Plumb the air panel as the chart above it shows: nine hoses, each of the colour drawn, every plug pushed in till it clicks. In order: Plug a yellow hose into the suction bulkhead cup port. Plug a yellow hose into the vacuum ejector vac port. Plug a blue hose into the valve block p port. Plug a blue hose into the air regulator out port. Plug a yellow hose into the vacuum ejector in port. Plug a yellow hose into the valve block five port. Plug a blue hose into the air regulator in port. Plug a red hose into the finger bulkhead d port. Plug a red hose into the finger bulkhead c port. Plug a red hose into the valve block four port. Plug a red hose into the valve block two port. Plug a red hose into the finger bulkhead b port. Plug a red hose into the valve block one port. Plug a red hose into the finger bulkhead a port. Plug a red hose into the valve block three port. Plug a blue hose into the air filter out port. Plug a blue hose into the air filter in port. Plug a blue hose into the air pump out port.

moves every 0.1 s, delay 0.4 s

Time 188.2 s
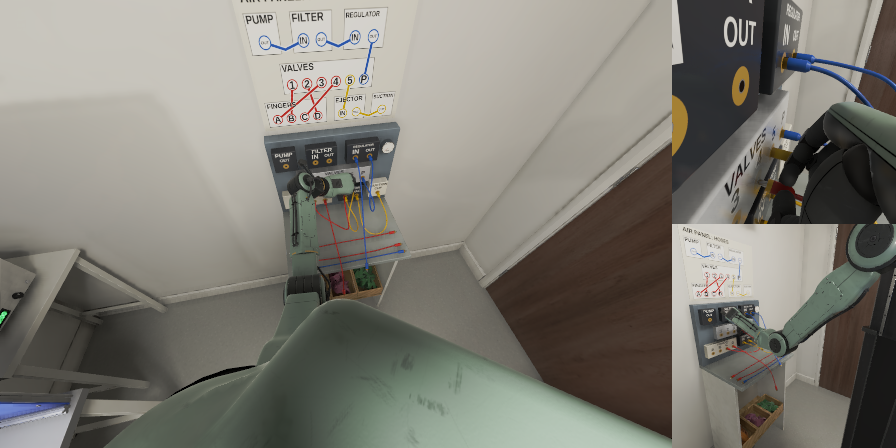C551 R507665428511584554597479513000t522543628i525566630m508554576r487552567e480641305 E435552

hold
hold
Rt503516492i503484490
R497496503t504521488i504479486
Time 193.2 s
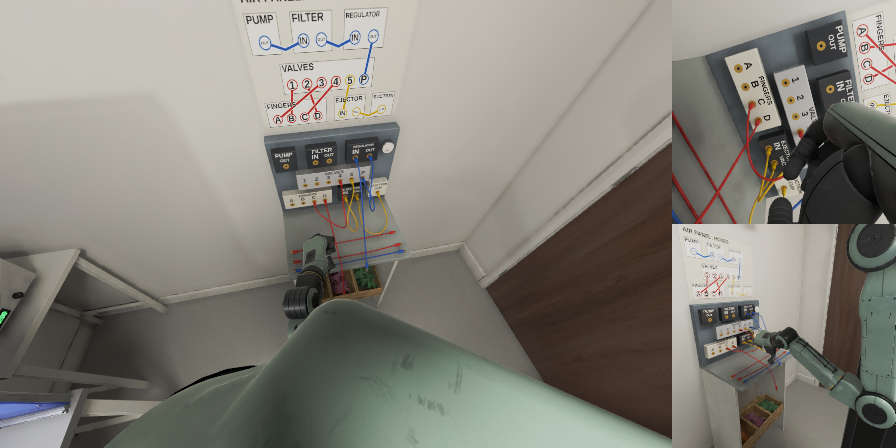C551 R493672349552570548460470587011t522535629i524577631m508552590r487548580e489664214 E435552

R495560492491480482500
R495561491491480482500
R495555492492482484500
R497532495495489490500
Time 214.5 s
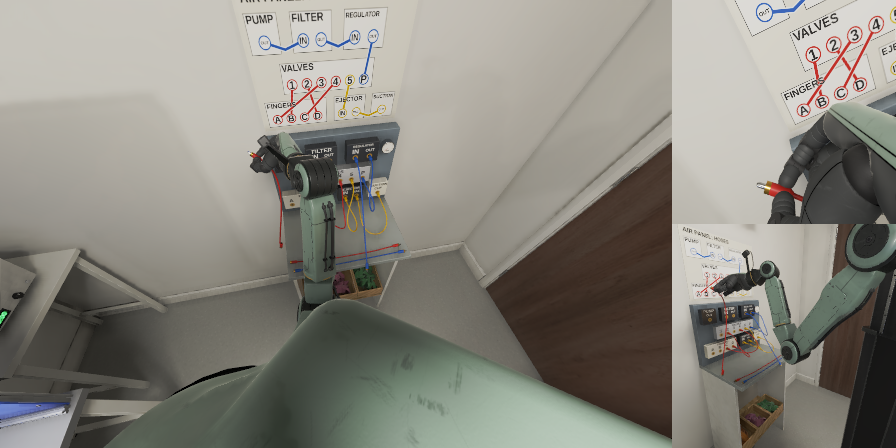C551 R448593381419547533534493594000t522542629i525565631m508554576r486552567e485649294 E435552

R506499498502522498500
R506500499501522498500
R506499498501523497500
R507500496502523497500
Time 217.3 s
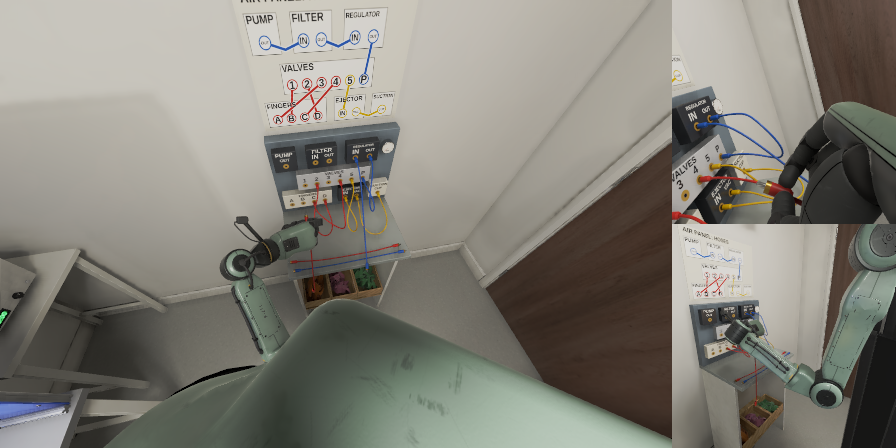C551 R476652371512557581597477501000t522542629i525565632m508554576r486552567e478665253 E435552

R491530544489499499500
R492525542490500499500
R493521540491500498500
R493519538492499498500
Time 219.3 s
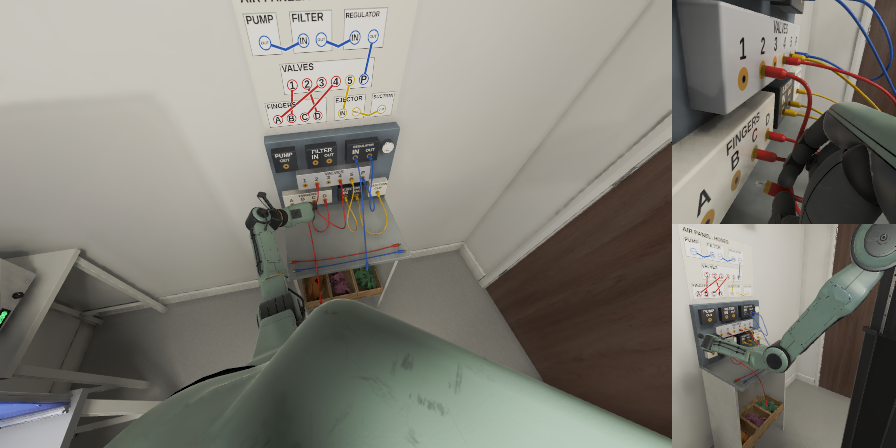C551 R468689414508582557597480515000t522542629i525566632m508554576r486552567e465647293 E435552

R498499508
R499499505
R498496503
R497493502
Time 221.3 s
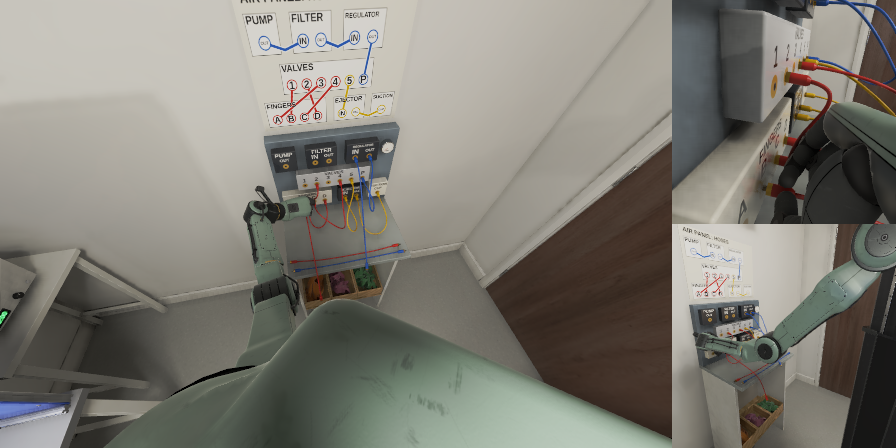C551 R466688422510582557597479513000t519543629i524566633m508554576r486552567e461640302 E435552

hold
hold
R496499506
hold
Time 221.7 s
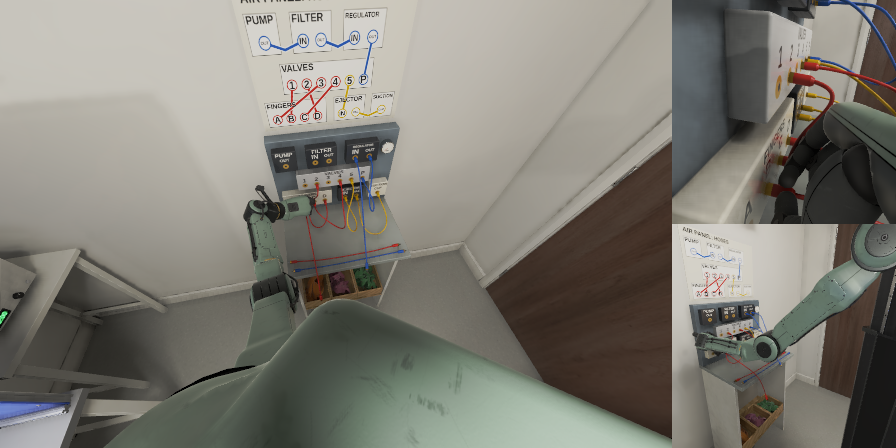C551 R465688423510582557597479513000t519544629i524566633m508554576r486552567e461639303 E435552

R496499507
hold
hold
R498500501t507523486i506476482
R498499501t505514492i503486489m500499505r500498504
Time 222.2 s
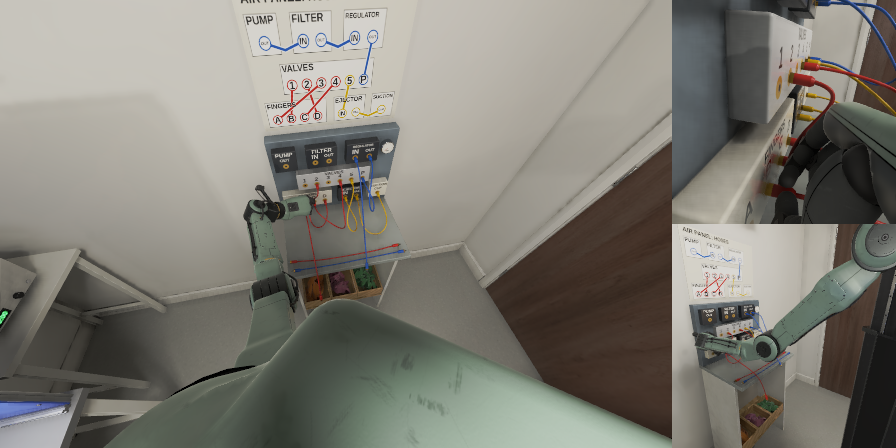C551 R465688423511582557597479513000t519544629i524567633m508554576r486552567e461638304 E435552

Rt503502498i500500496m500499510r500499506
R497497501t502495500i499508498m500501509r500496509
R498492500t502494500i497508498m500500508r500498508
R500488496t501494501i498507499r500499506
R502484490t500498500i498504499
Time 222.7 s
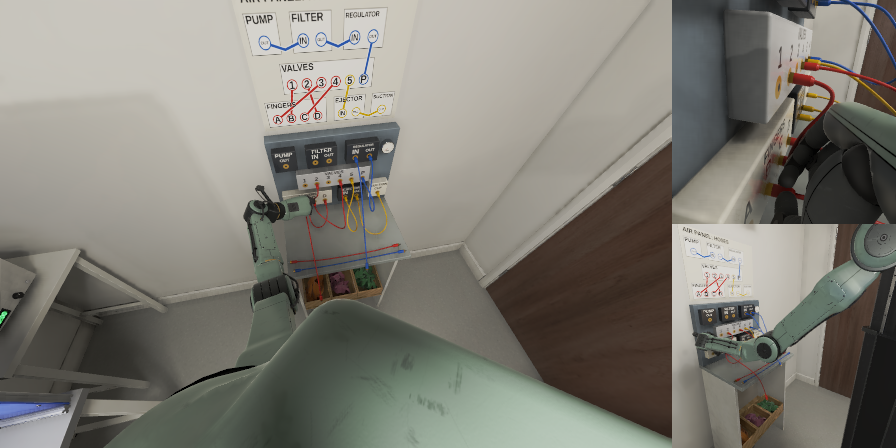C551 R466688422510582557597479513000t520543629i527567633m508553579r487551570e461639302 E435552

R503483487
R503490491i499502500
R501496497i499501501
hold
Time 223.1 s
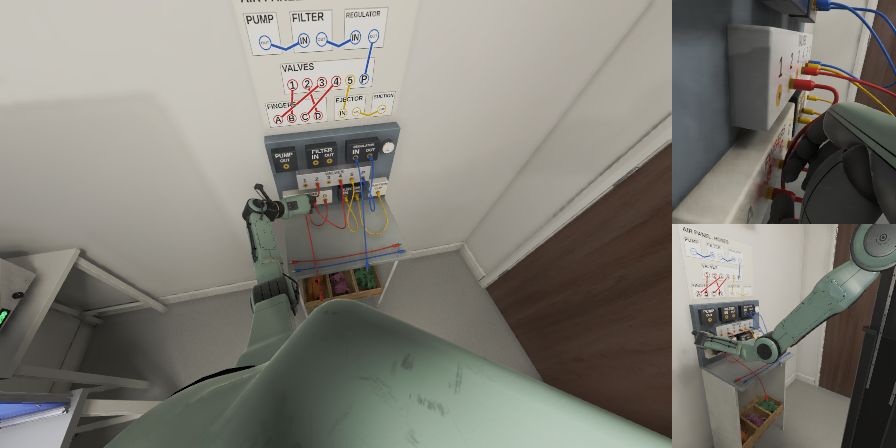C551 R465684421510581557597479514007t522538629i524575630m508553589r487548579e462642299 E435552

Ri499500501
Ri499499500
R500499498500499500500t500497500i499502500
R501498491498494501500
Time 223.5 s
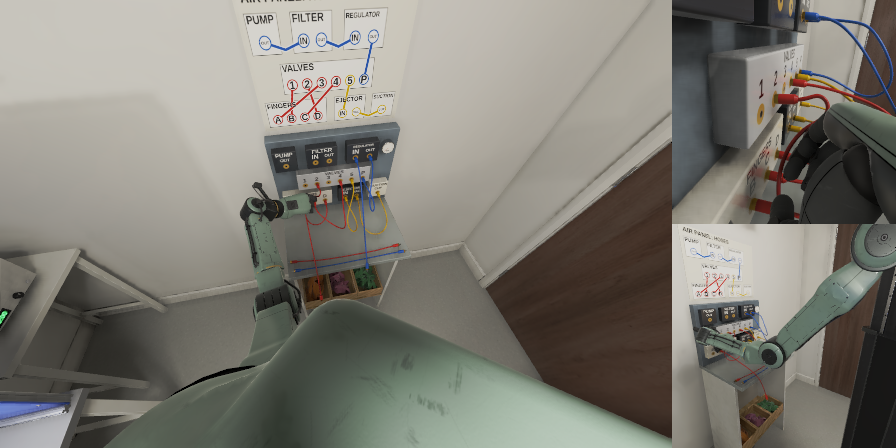C551 R466680418510581557597479514008t522538628i523577630m508553589r487549580e463644297 E435552

R503496482496489501500i499503500
R504494478496486500500
R503494478496486501500
R503496478496486501500i500499500
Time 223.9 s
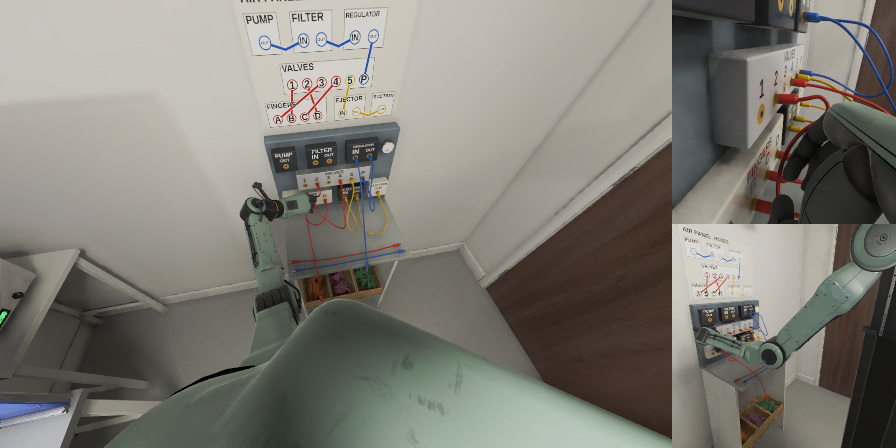C551 R466680417508582557597479516009t522537628i523577631m508553589r487549580e464646295 E435552

R503495474495483501500
R503494469494479501500
R504492466494478502500
R505492464493476501500
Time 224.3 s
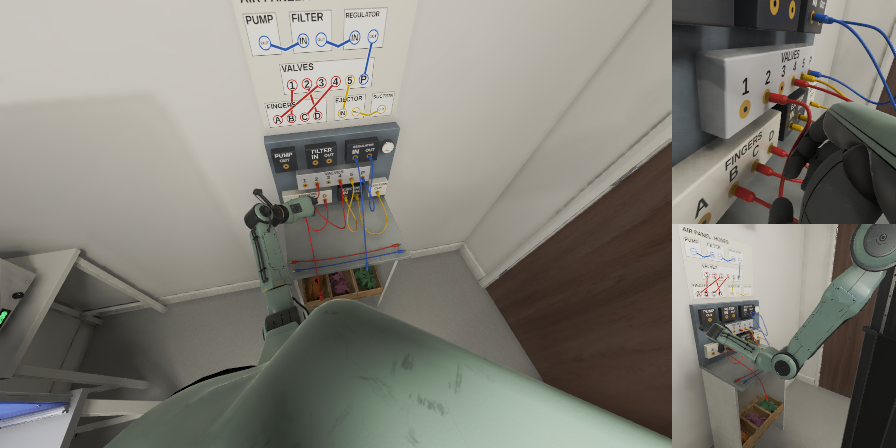C551 R466678408496585552592482536012t522535628i523579631m508553589r486549580e471655283 E435552

R504493462493473500500
R503493460493471499500
R502495459494469497500
R502497460495468494500
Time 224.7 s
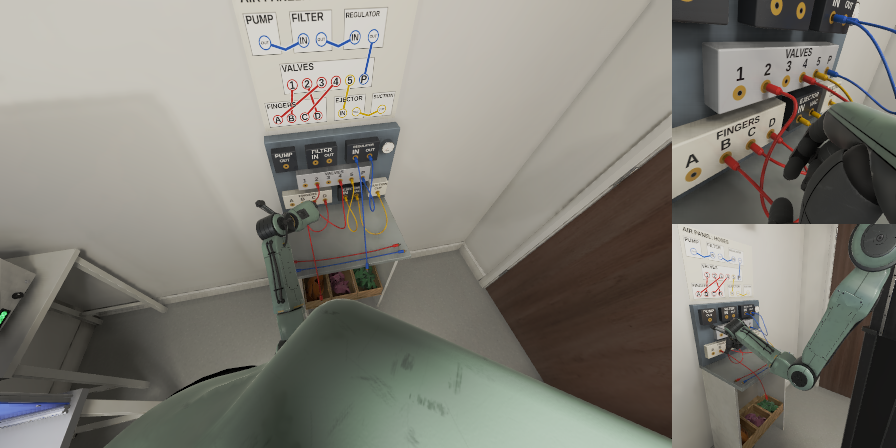C551 R467675394480589540576488564011t522535628i523578631m508553589r486549580e479661269 E435552

R501500462496468491500
R500502464499468488500
R500505465501468486500
R500506465502467485500
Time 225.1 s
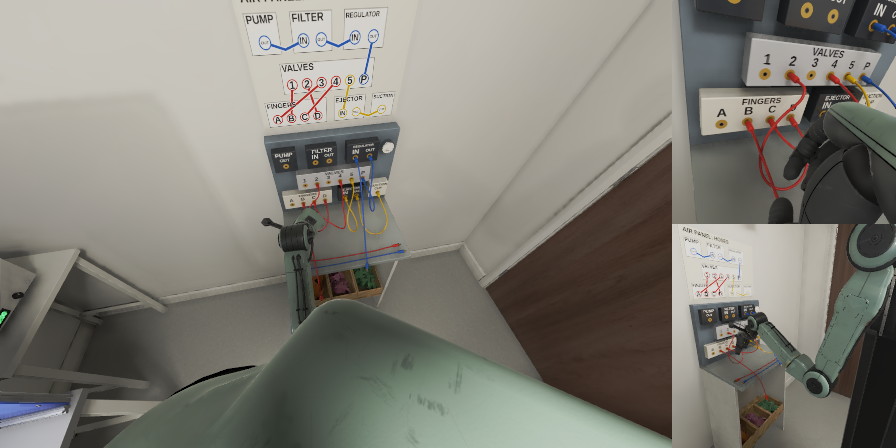C551 R468673375470593521540493591011t522535628i523578631m508553589r487549580e484664257 E435552

R499507465502466484500
R499508465503466484500
R498512465504466483500
R499519468507468481500
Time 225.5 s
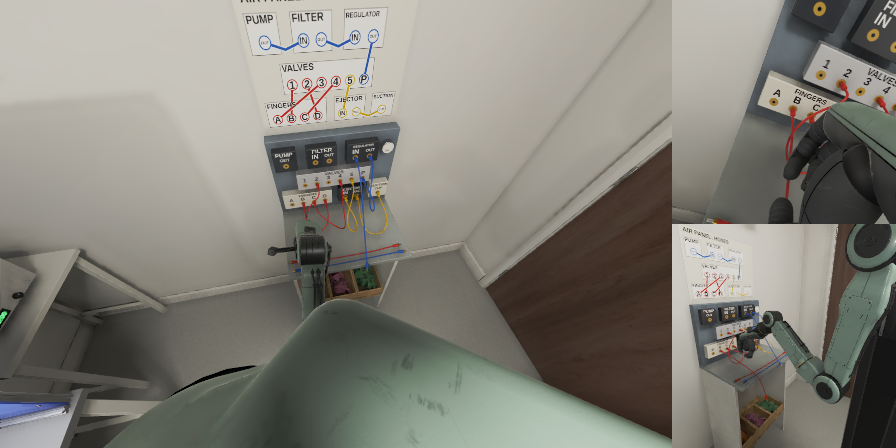C551 R468674358483598509491489599011t522535628i523578631m508553589r487549580e486666249 E435552

R499527472510470481500
R498535477514473481500
R498540482517476482500
R499542486518479483500
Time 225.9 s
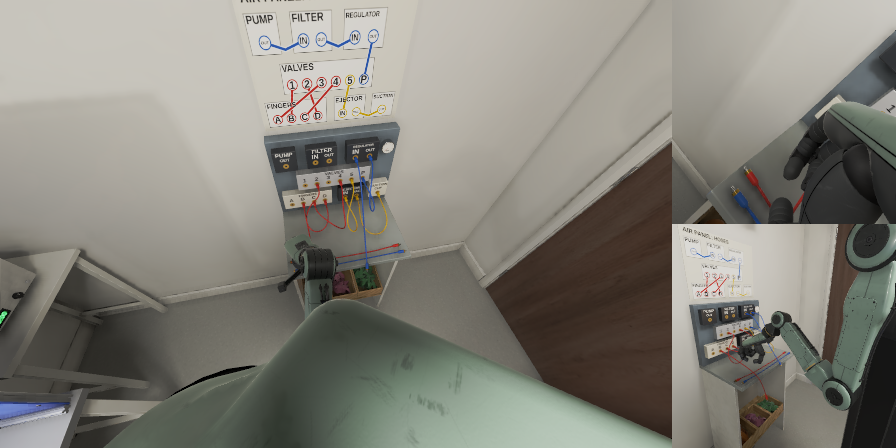C551 R468678343504599513441492580011t522535628i523578631m508553589r486549580e486667238 E435552

R500543489519481484500
R500540491518483486500
R500535493516486489500
R500531494514488490500
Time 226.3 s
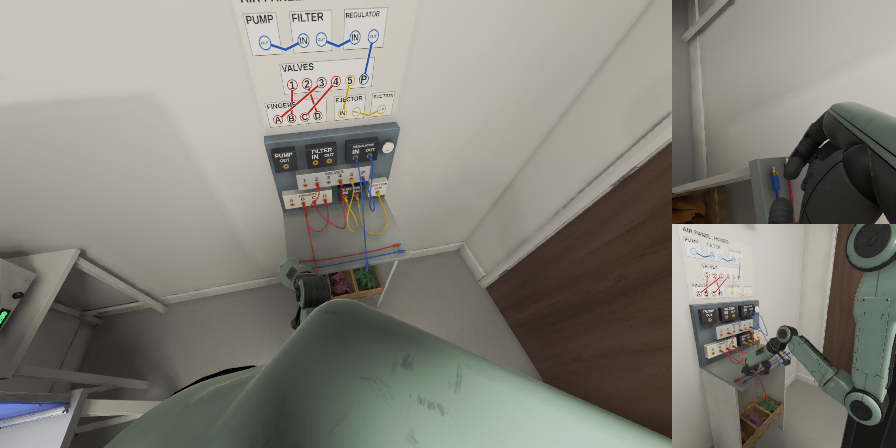C551 R468693335522589539414499550011t522535628i523578631m508553589r487549580e487664216 E435552

R501530494513488490500
R501521496509492493500
R501509498
hold
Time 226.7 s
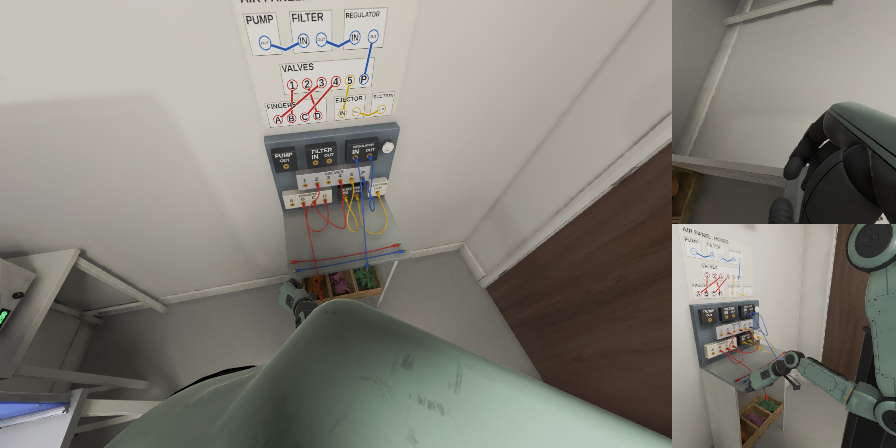C551 R468708333526571566405508529011t522535628i523578631m508553589r487549580e488661203 E435552

hold
R514508506498499500500
R529515511497498499500
R535518514497498499500
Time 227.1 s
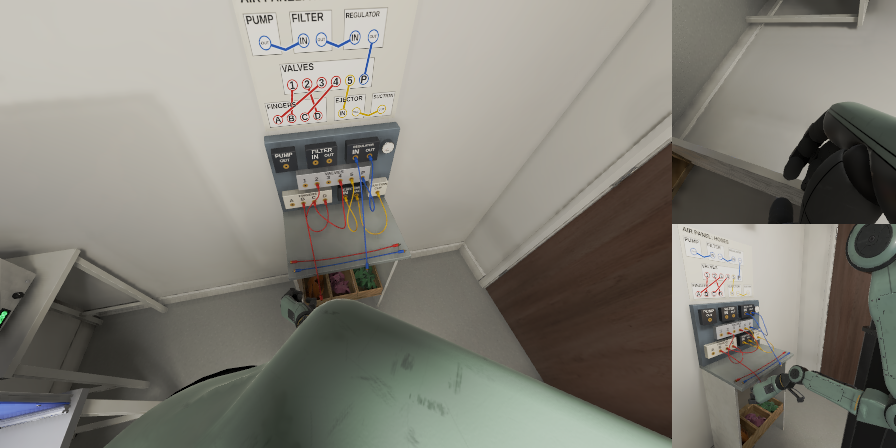C551 R468715332525561575403513521011t522535628i523578631m508553589r487549580e488660200 E435552

R533518513497498499500
R522512508497499499500
hold
hold
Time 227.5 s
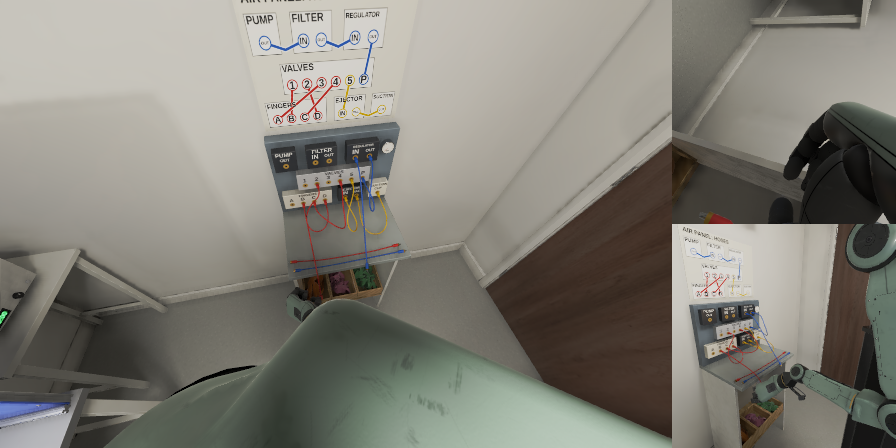C551 R477719335523563574403514519011t522535628i523578631m508553589r486549580e481662207 E435552

hold
R499505504
R499511509500501500500
R499513509
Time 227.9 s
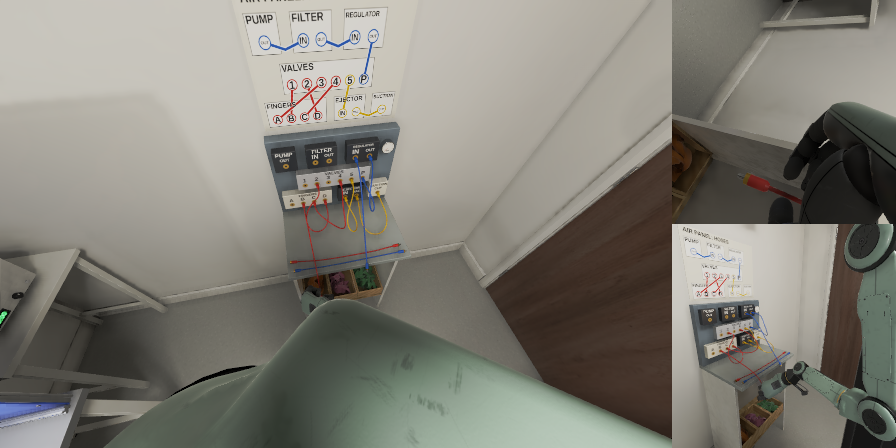C551 R484723337523565572403515517011t522535628i523578631m508553589r487549580e480663212 E435552

R500512505
R500511501
R501510498
R501506498
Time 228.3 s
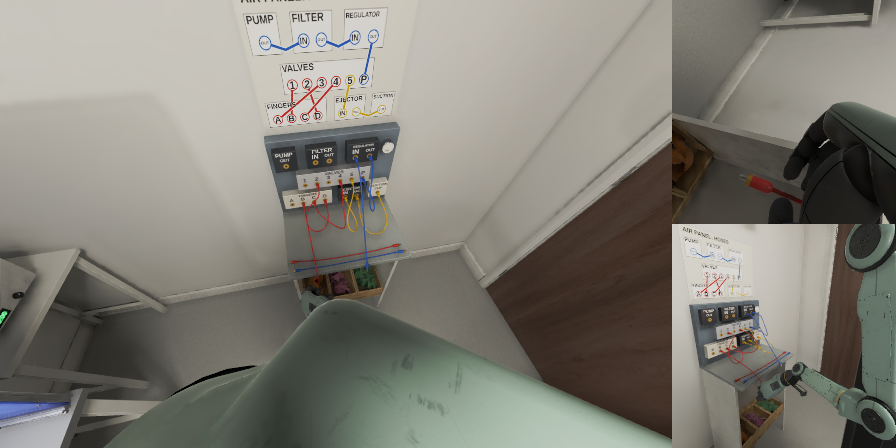C551 R484727339524565572403515518011t522535628i523578631m508553589r487549580e481664215 E435552

hold
hold
hold
Rt500503501i500496500
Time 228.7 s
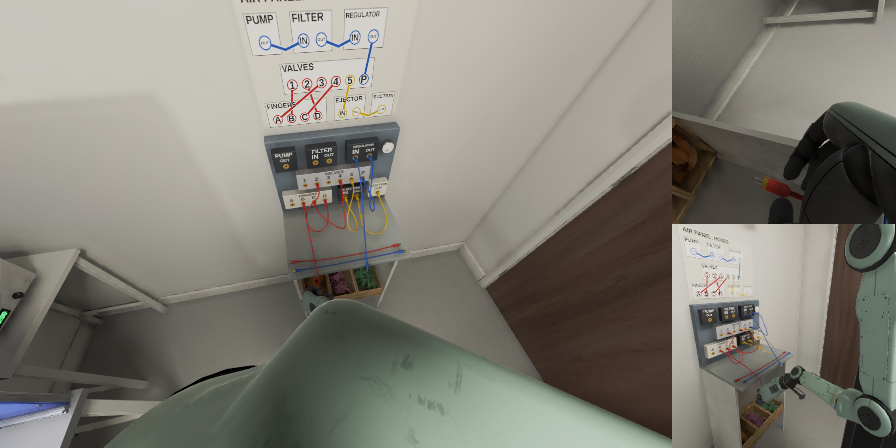C551 R484731340524565572403515518011t522535628i523578631m508553589r487549580e481664216 E435552

Rt500504501i501495500
Rt500504500i501495500
Ri501495500
Ri500495500
Rt500501500i500495500
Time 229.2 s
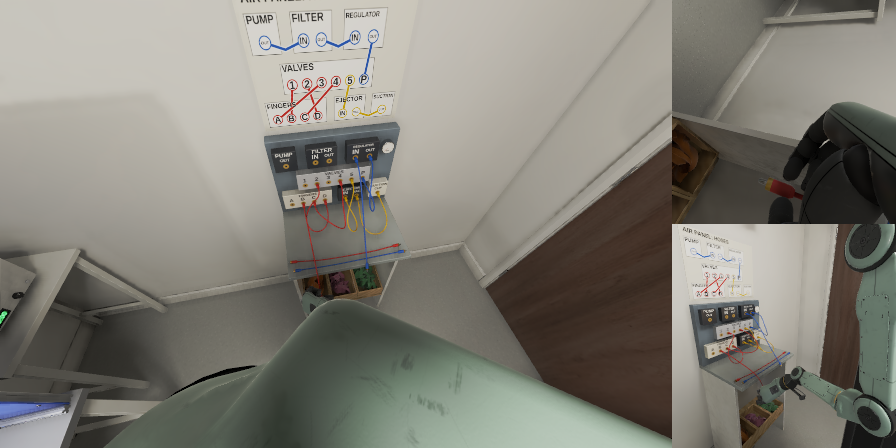C551 R484731340523565572403515518007t522537629i524575631m508553589r487549580e481664216 E435552

Rt500503500i500495500
Rt500499500i500499500
Rt501505497i501495496m500500499r500500498
Rt501511494i502490493m500500496r500500496
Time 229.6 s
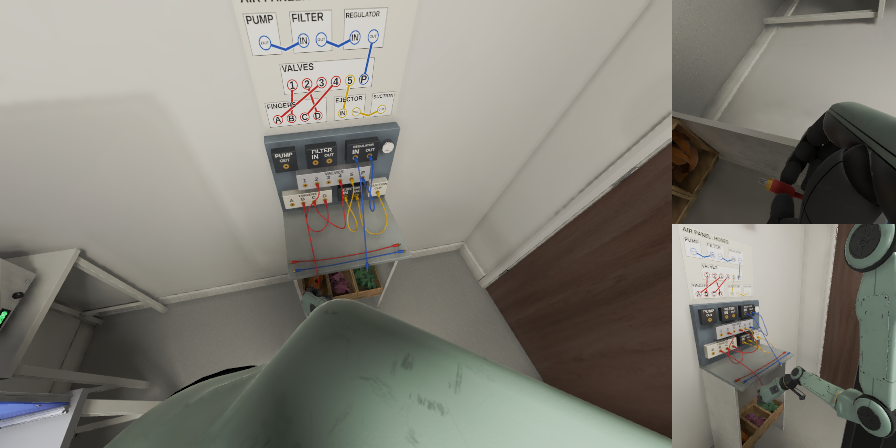C551 R484731340524565572403515518002t522540629i524569631m508553589r487549580e481664216 E435552

Rt502516492i503486491
Rt502514493i503487493m500500496r500500496
Rt503515493i503487493m500500496r500500497
Rm500500496r500500497
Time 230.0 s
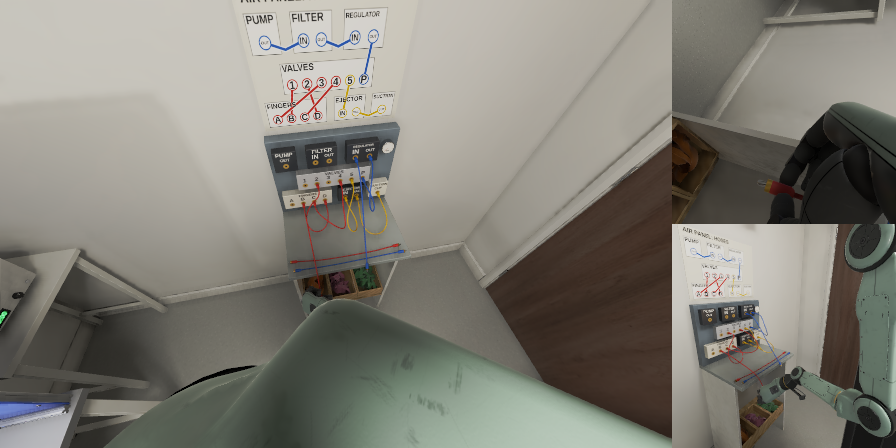C551 R484731340524565572403515518000t522541628i525567629m508553587r487549578e481664216 E435552

Rm500500496r500501497
Rm500500496r500501497
hold
Rm500501497r500501497
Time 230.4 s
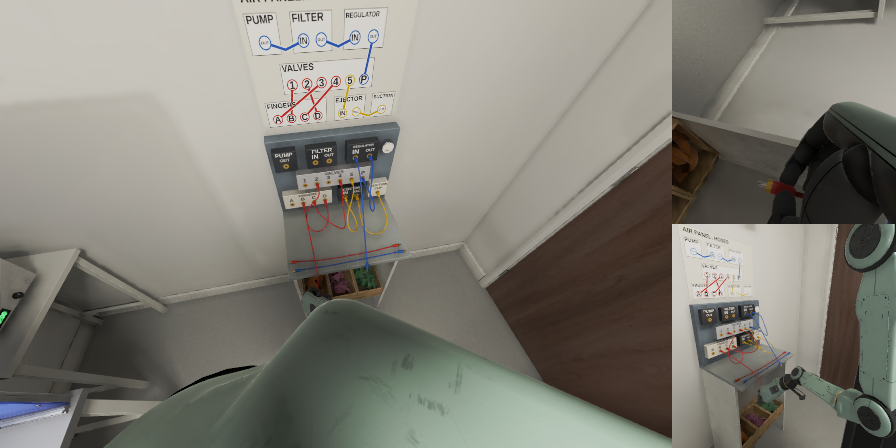C551 R484731340523565572403515518000t522542627i525566629m508553582r487549573e481664216 E435552

hold
hold
R500496500m500500499r500501499
R500490499
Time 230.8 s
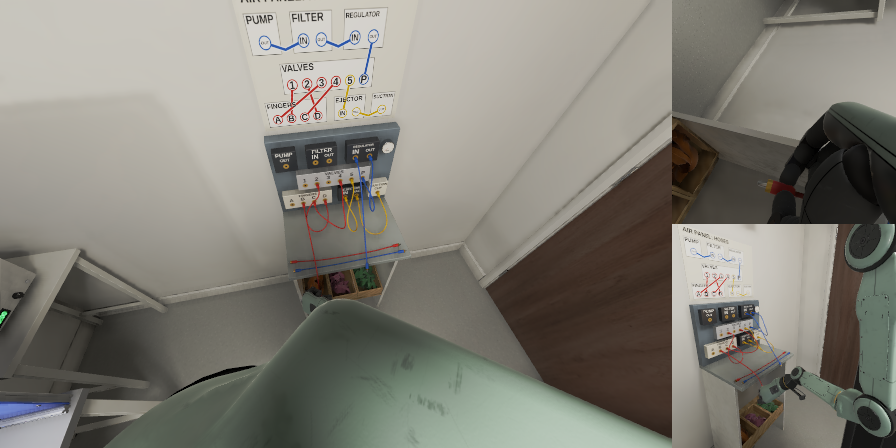C551 R484731340523565572403515518000t522542628i525566630m508553578r486550570e481664216 E435552

R500483497
R501475496
R501478497
R501489499
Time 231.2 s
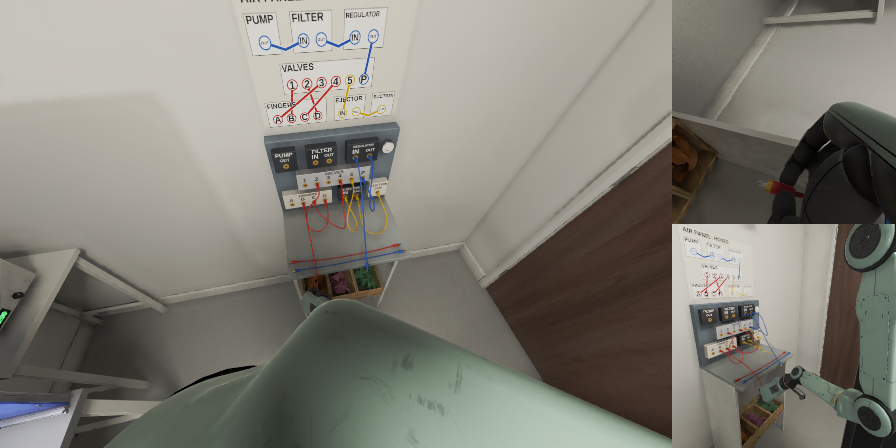C551 R484729340523565572403516518000t522542628i525566630m509554576r486551568e481664215 E435552

R500498500
hold
R500500500500500499500
R500500500
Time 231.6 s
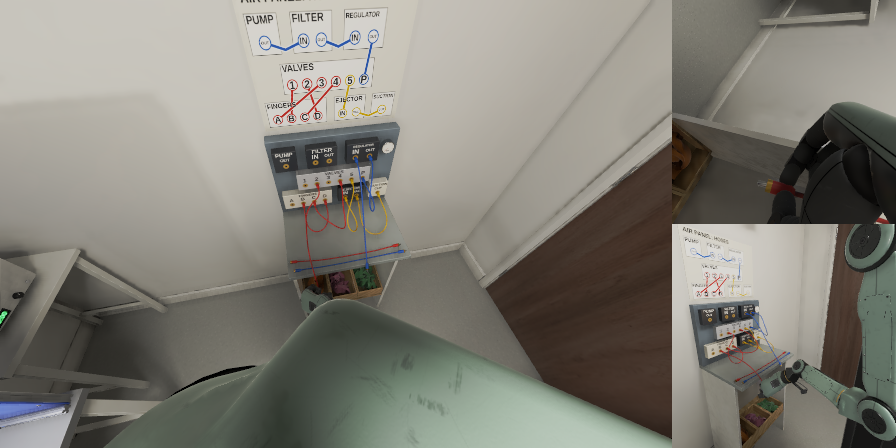C551 R484721338523565572403515518000t522542628i525566630m509554576r486551568e480663213 E435552

hold
R500492501497504503500
R499478503493510508500
R499468504490513510500
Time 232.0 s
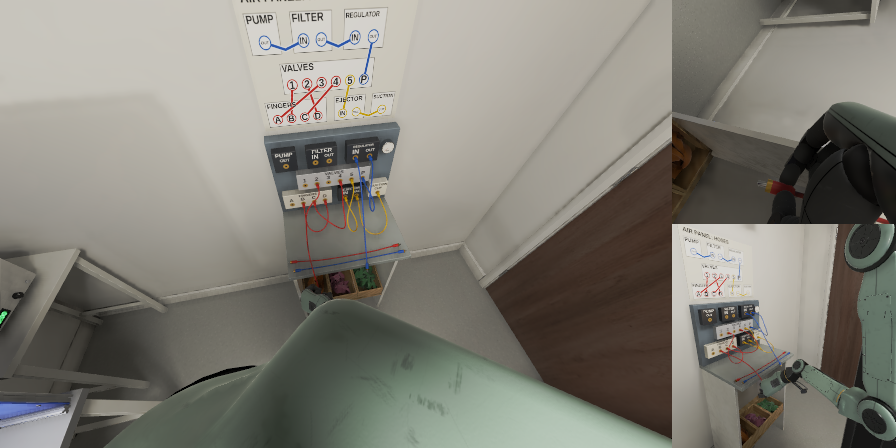C551 R484721338524565572403516518000t522542628i525566630m509554576r486551568e480663213 E435552

R499466504489515511500
R500466508487516514500
R500466511486517517500
R500466514485518518500
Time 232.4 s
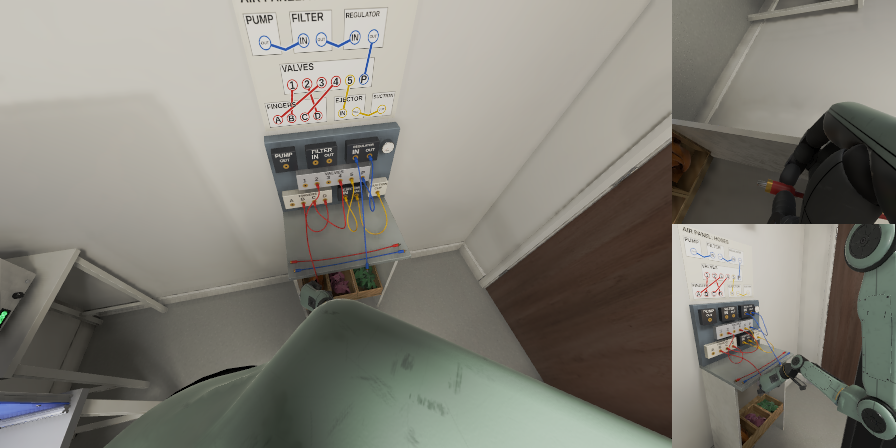C551 R484713339526573563405509528000t522542628i525566630m509554576r486551568e481664214 E435552

R500467517483519520500
R500466519482521522500
R500467520482521524500
R500469520482521524500
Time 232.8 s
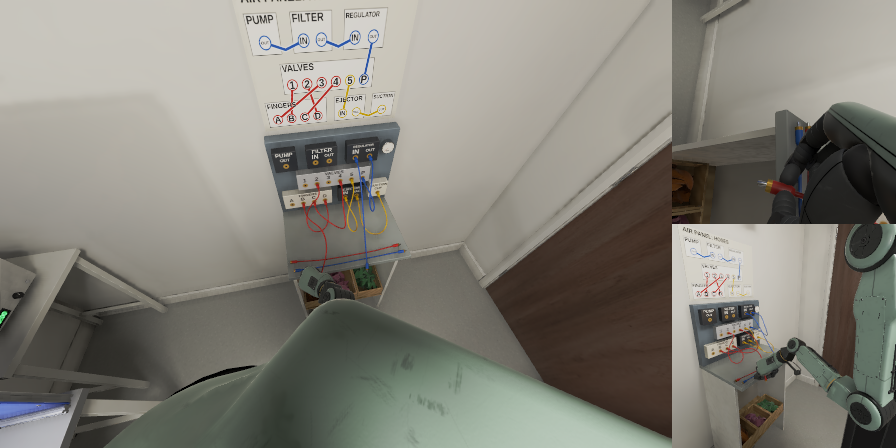C551 R484699342519590540414495552000t522542628i525566630m509554576r486551568e484666225 E435552

R501468521483523524500
R500467523485525525500
R499468524489527524500
R498469525493529521500
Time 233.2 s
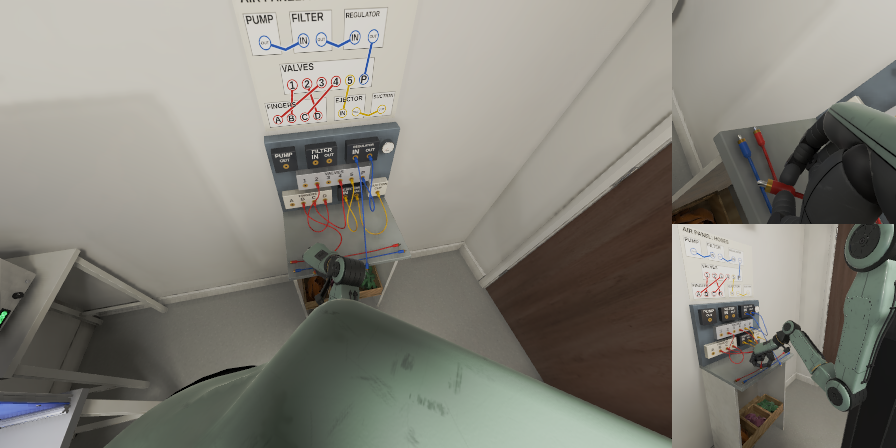C551 R483685349494599512439487578000t522542628i525566630m509554576r486551568e488666245 E435552

R498470525498531518500
R496472524501532515500
R495475523503532512500
R495479523503531510500
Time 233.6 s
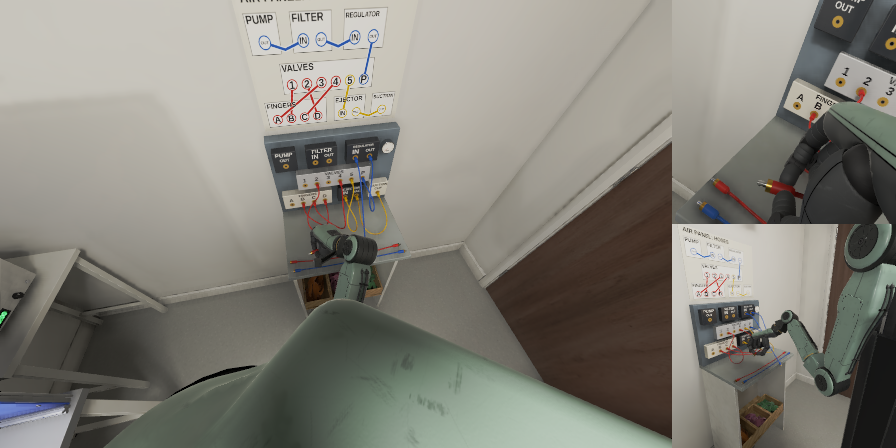C551 R481671359462592504480487597000t522542628i525566630m509554576r486551568e492665256 E435552

R495481523503529509500
R494487525502528507500
R493494528500528505500
R492498530499528504500
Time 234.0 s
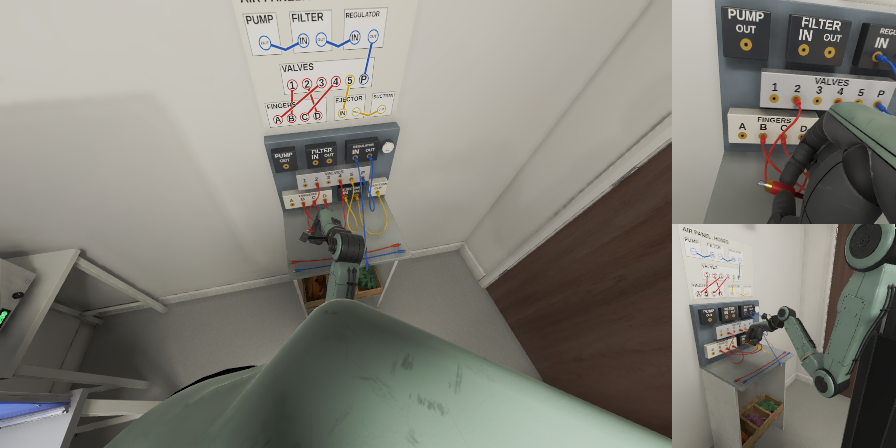C551 R479659371451583527530486594000t522542628i525566630m509554576r486551568e489665255 E435552

R492502533497528503500
R492509537495529502500
R491512538495528501500
R491512536495524500500
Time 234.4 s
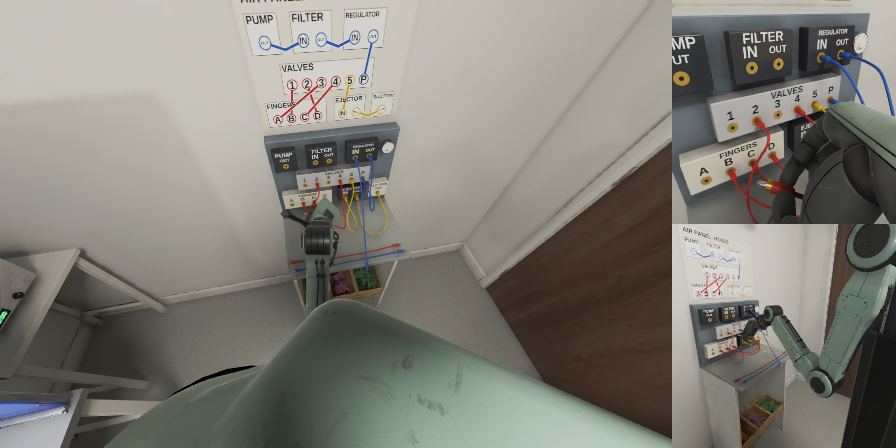C551 R477655384460579547567491574000t522542628i525566630m509554576r486551568e485664261 E435552

R492513533494521499500
R493512531494520499500
R493510530495517500500
R493509528496513500500
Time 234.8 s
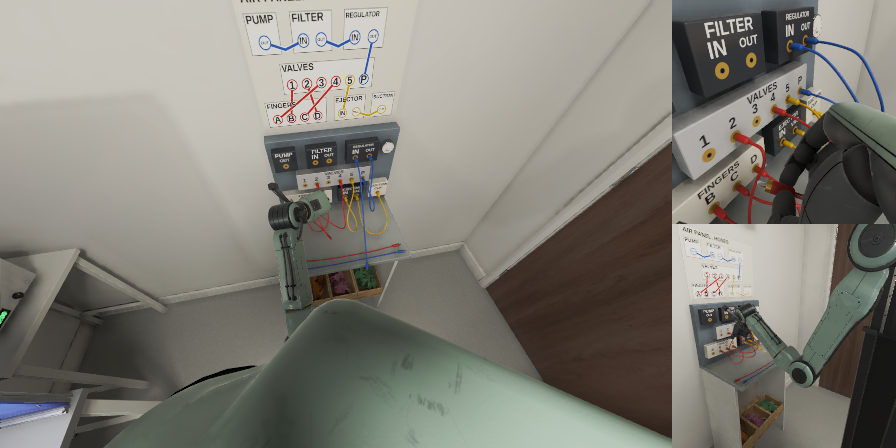C551 R475660401477581554591498541000t522542628i525566630m509554576r486551568e477657279 E435552

R496505518498508500500
hold
R500499499t502515493i503486492
hold
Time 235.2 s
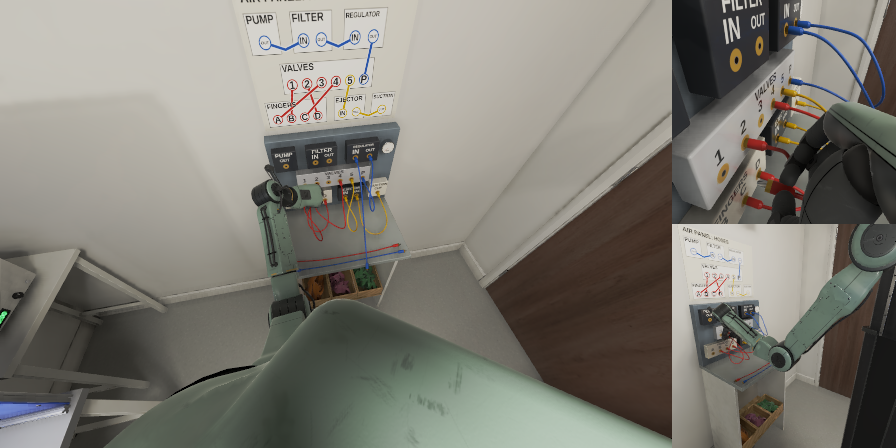C551 R473665414491585551599500517000t522542628i525566630m509554576r486551568e470645297 E435552

hold
hold
hold
hold
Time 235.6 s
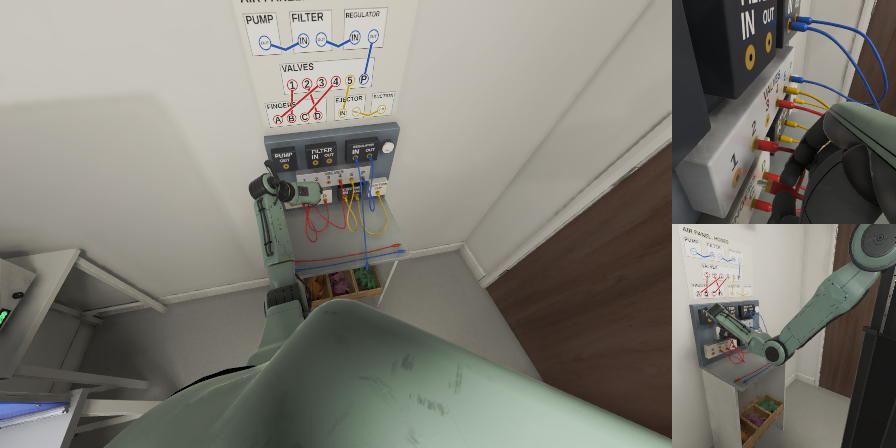C551 R472665416492585551599500514000t522542628i525566630m509554576r486551568e469644299 E435552

hold
R500500501
R499500505499501499500
R498500508
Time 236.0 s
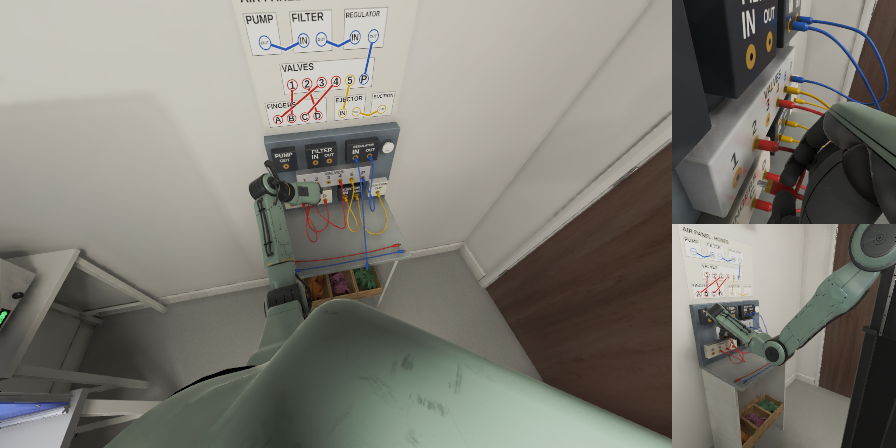C551 R472665416492585551599500514000t522542628i525566630m509554576r486551568e469644299 E435552

R497500510
R497500510
R498499508
R499499505
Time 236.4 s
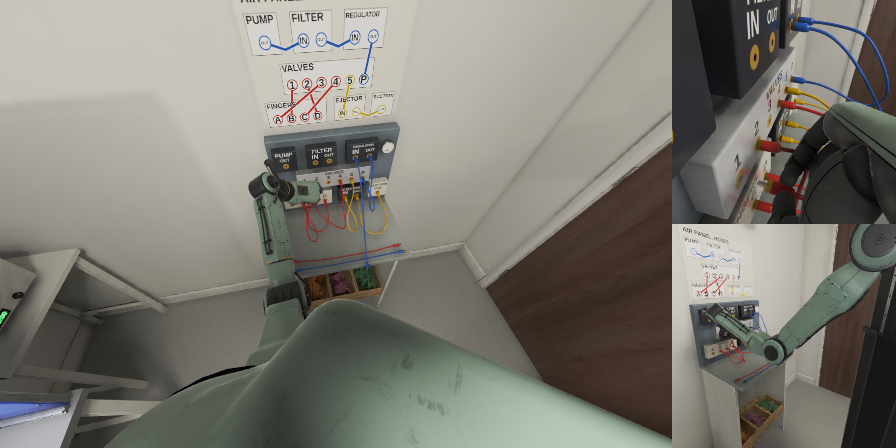C551 R472665417494586551599500513000t522542628i525566630m509554576r486551568e468642301 E435552

R499497503
R498495502
hold
hold
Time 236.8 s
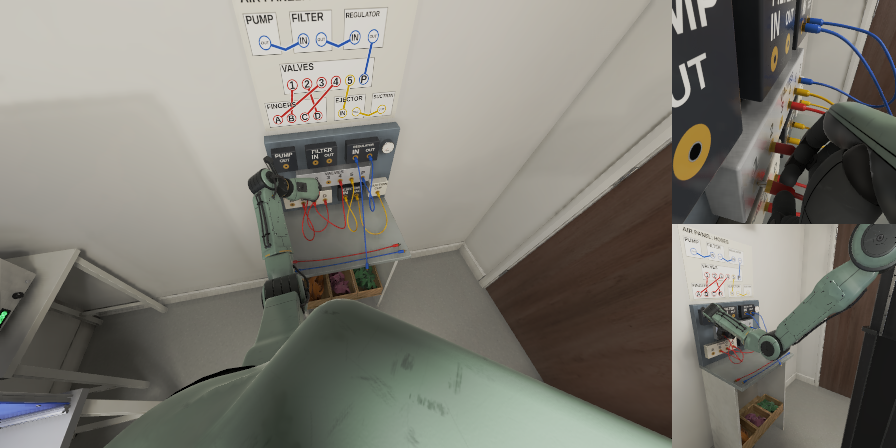C551 R471665421494586551599499513000t522542628i525566630m509554576r486551568e467639304 E435552

hold
hold
Rt503518491i503483490
R497498503t504522488i505479487
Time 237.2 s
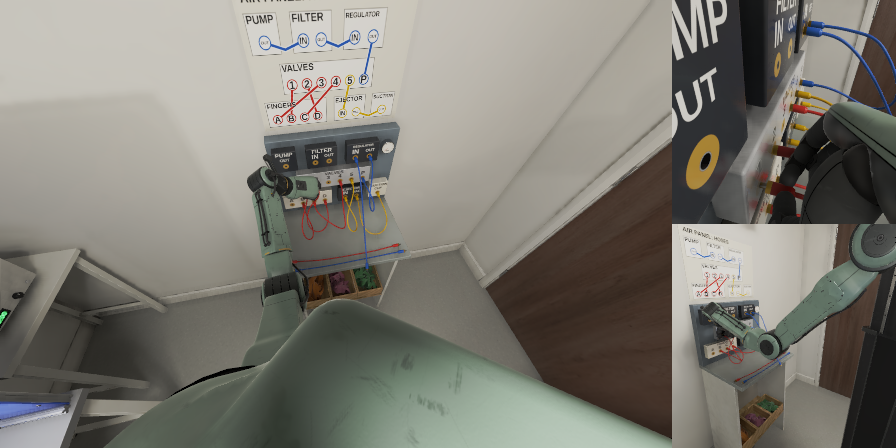C551 R471664421494586551599500513000t521542628i525566630m509554576r486551568e467639304 E435552

R495497505t504522487i504479486
R495496505t504523487i504477485
R496496506i505477485
R496498506
R496500506
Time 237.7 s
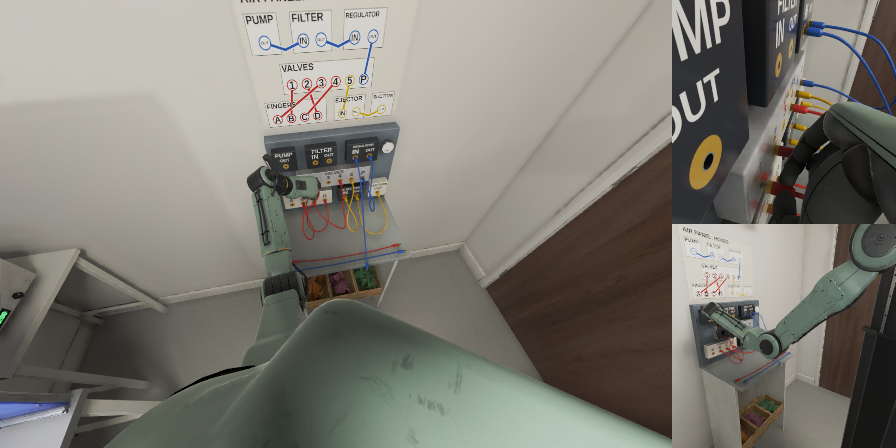C551 R470664422494586550599500513000t521543628i525567631m509554576r486551568e467638305 E435552

R496499506
hold
R497499505
hold
